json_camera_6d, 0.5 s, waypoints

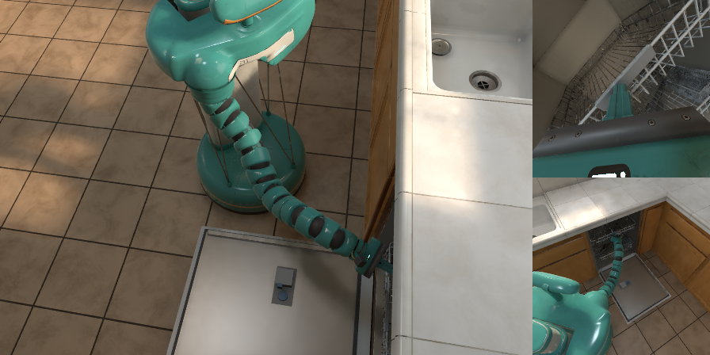R 396 286 1301, 87 48 -9, -48 88 2, 0. Camera 1925, -4 -53 -85
{"arm": {"position": [0.396, 0.286, 1.301], "rotation": [-0.090, -0.022, -0.996, -0.482, 0.876, 0.025], "gripper": 0.000}}

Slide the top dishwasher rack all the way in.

{"arm": {"position": [0.410, 0.288, 1.299], "rotation": [-0.092, -0.023, -0.996, -0.480, 0.877, 0.024], "gripper": 0.000}}
